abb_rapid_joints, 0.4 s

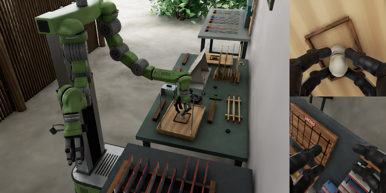R joints 62 -13 76 67 141 117 -39, 328 -666 351, 27 -50 -82, -38 73 -57, 46, tips 18 -31 146, 18 31 147, -18 31 147, -18 -31 147. L joints -7 19 29 45 143 113 -59, 588 136 80, 0 0 -100, 88 -48 0, 19, tips 18 18 147, 18 -18 146, -18 -18 147, -18 18 147. Torso joints 734. Base. Camera 846 -1237 1085, -30 79 -54, 94 33 -4
T_ROB_R: MoveAbsJ [62.4,-13.3,75.9,67.3,141.3,116.6,-39.1], vmax, fine, tool0;
T_ROB_R: g_MoveTo 46.0;
T_ROB_R: Set_thumb [18.4,-31.2,146.5];
T_ROB_R: Set_index [18.4,30.8,146.6];
T_ROB_R: Set_middle [-18.4,30.8,146.6];
T_ROB_R: Set_ring [-18.4,-30.7,146.8];
T_ROB_L: MoveAbsJ [-6.8,19.1,28.8,44.5,142.9,113.0,-59.2], vmax, fine, tool0;
T_ROB_L: g_MoveTo 19.2;
T_ROB_L: Set_thumb [18.2,17.6,146.6];
T_ROB_L: Set_index [18.4,-17.6,146.3];
T_ROB_L: Set_middle [-18.4,-17.7,146.7];
T_ROB_L: Set_ring [-18.4,17.8,146.7];
Set_torso [734.0];
Set_base [0.0,0.0,0.0];

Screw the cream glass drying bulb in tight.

T_ROB_R: g_MoveTo 46.1;
T_ROB_R: Set_index [18.4,30.6,146.9];
T_ROB_R: Set_middle [-18.4,30.6,146.9];
T_ROB_R: Set_ring [-18.4,-31.0,146.9];
T_ROB_L: MoveAbsJ [-6.8,21.0,23.7,49.0,141.9,114.9,-7.2], vmax, fine, tool0;
T_ROB_L: g_MoveTo 19.6;
T_ROB_L: Set_thumb [18.2,18.4,146.5];
T_ROB_L: Set_index [18.4,-17.5,146.3];
T_ROB_L: Set_middle [-18.4,-17.3,146.3];
T_ROB_L: Set_ring [-18.4,17.5,146.6];
